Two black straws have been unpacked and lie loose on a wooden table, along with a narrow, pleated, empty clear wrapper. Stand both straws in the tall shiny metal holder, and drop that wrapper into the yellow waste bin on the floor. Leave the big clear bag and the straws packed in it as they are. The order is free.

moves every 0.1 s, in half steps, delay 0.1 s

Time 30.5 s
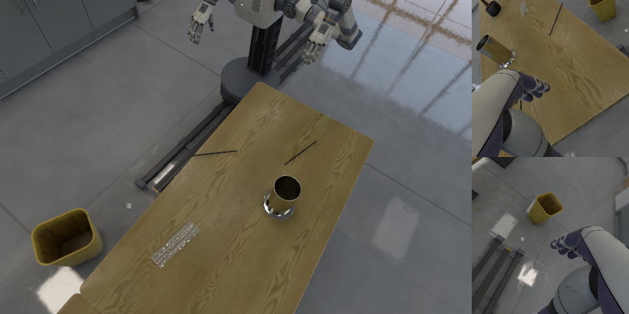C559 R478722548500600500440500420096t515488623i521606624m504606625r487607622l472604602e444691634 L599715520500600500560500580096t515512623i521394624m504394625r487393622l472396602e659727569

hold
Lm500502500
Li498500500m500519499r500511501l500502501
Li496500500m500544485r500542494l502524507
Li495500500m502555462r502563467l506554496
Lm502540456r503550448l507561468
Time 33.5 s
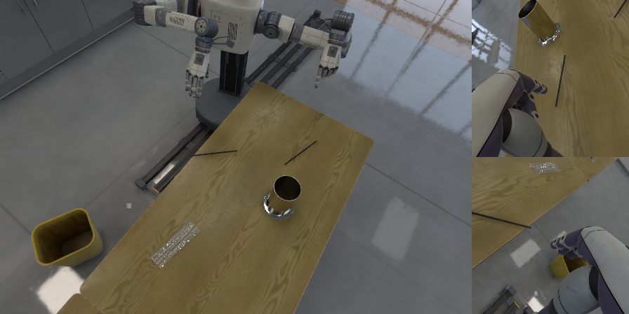C559 R480722468500600500472500404096t515488623i521606624m504606625r487607622l472604602e418691537 L603715484500600500529500596072t515512623i515394624m506456574r490460566l479461560e643727550

hold
hold
hold
hold
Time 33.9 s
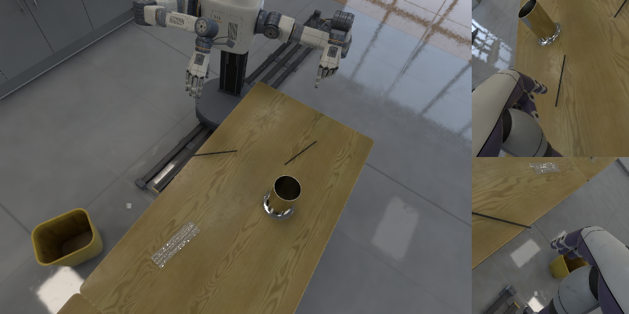C559 R480722468500600500472500404096t515488623i521606624m504606625r487607622l472604602e418691537 L603715483500600500529500596072t515512623i515394624m506456574r490460566l479461560e643727550

hold
L501508494500496500500t500494502i500506502
L502518486500490500500t500488501i500511501
L503534472500482500500i500512501
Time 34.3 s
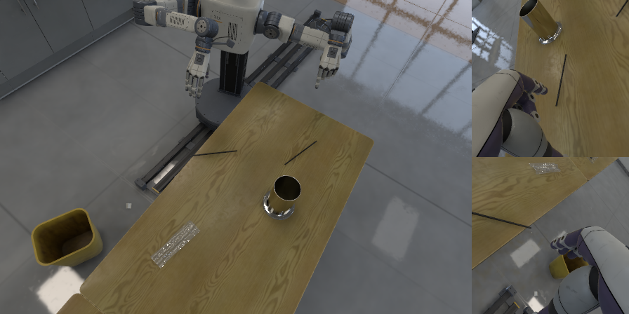C559 R480722468500600500472500404096t515488623i521606624m504606625r487607622l472604602e418691537 L603716482500600500526500596067t515509624i515398625m506456574r490460566l479461560e643728550

L505544458500476500500t500490499i500511496
L507554444500468500500t500491494i500512488
L508558437500464500500t500488488i500513483
L509560433500462500500t501488484i501511487
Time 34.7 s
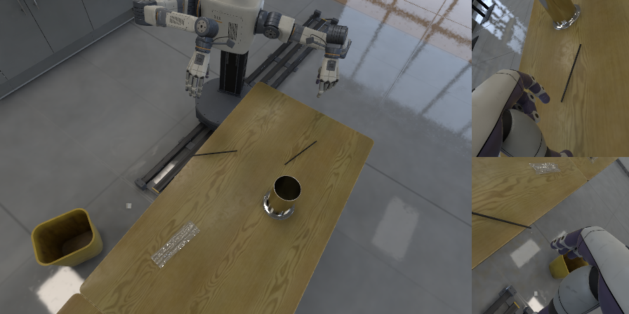C559 R480722468500600500472500404096t515488623i521606624m504606625r487607622l472604602e418691537 L604726472500600501507499600042t515494621i516417618m506456574r490460566l479461560e643729550

L510560429498462500500t501490488i501510494
L510560429498462500500t501488493i501510498
L509560431498462500500i501506499
L509564435498462500500t501490499i501505500
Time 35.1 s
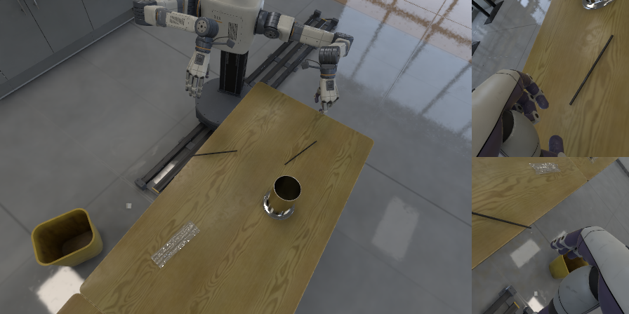C559 R480722468500600500472500404096t515488623i521606624m504606625r487607622l472604602e418691537 L607739457500600501479499598021t517479607i517430608m506456574r490460566l479461560e642722548

L506568438498462500500t499502499i500502499l500500499
L507574446498462500500t500497498i501508497m500500498r500500497l500500498
L506578454498464500500t501500500i500502500m501500500r500500499l501500500e475462457
L504576466498468500500t501498500m500500501l500500501e476476460
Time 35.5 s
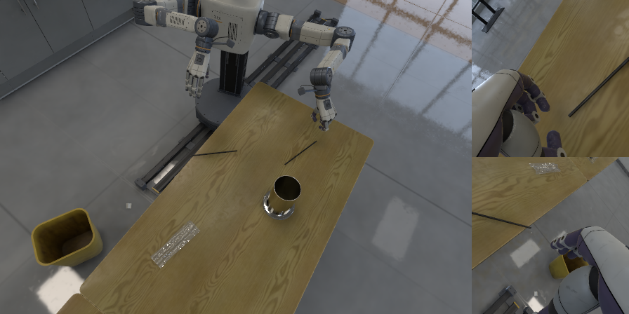C559 R480722468500600500472500404096t515488623i521606624m504606625r487607622l472604602e418691537 L608754445500600501452499588013t517475605i518436606m506457573r490460565l478461559e639711541

L502568476500474500500t500499500i500500501r500500501l500500501e478484464
L502552486500482500500t500493498i501507497m500500499r500500499l500500499
L501534492498488500500t500498501i500499501m500499500r500500501l501500500
L501516496
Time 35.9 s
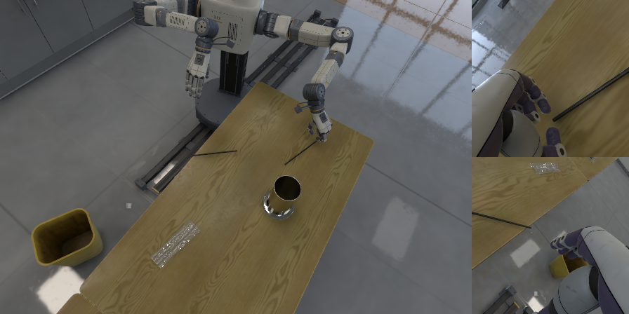C559 R480722468500600500472500404096t515488623i521606624m504606625r487607622l472604602e418691537 L609768440500600501438499579007t517470605i518439606m506457573r490460565l479461559e634707533

Li499496502m500500501r500500501l500500501
hold
hold
L500502498
L501504496
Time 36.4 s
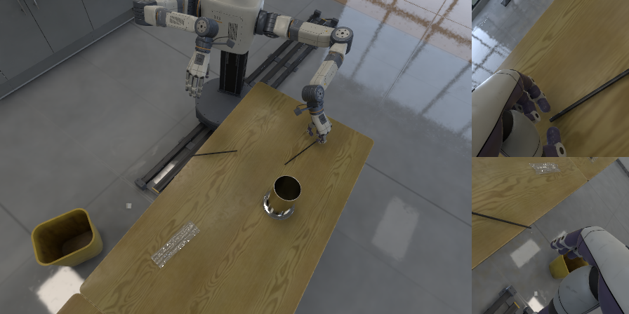C559 R480722468500600500472500404096t515488623i521606624m504606625r487607622l472604602e418691537 L609769440500600500437500578011t517471607i517435608m506456574r490460566l478461560e633707532

L501506492
L501508492
L503508492
L503506492
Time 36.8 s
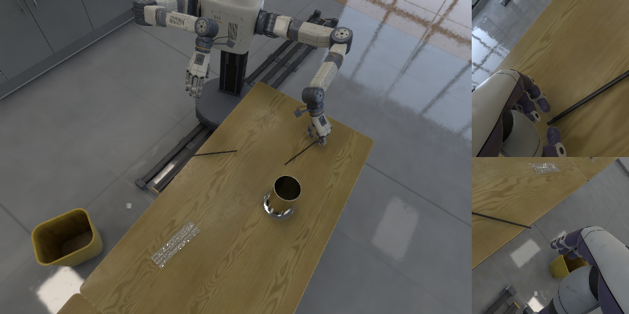C559 R480722468500600500472500404096t515488623i521606624m504606625r487607622l472604602e418691537 L609770438500600500437500578011t517471607i517435608m506457574r490460566l478461560e633707531

L502506490
L501506492
L501508494
L503510496
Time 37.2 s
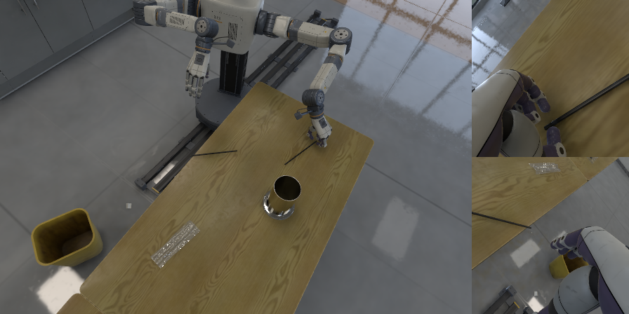C559 R480722468500600500472500404096t515488623i521606624m504606625r487607622l472604602e418691537 L610772437500600500437500578011t517471607i517435608m506457574r490460566l478461560e632706529

L500512498
L500512500
L500510502
L500510502
